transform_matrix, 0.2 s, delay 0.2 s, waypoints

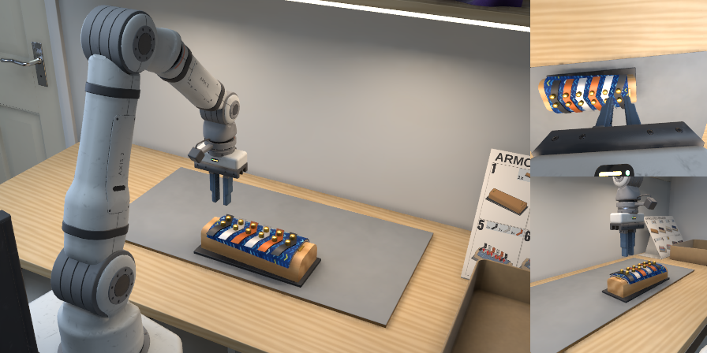R 479 75 157, 0 0 -100, -18 98 0, 19. Camera -480 -769 896, 70 53 -47, 61 -80 1
matrix: -0.984 -0.176 0.001 0.479 -0.176 0.984 0.003 0.075 -0.002 0.003 -1.000 0.157; gripper: 0.019

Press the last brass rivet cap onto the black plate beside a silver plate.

matrix: -0.983 -0.181 -0.006 0.462 -0.181 0.983 0.000 0.071 0.006 0.002 -1.000 0.227; gripper: 0.059
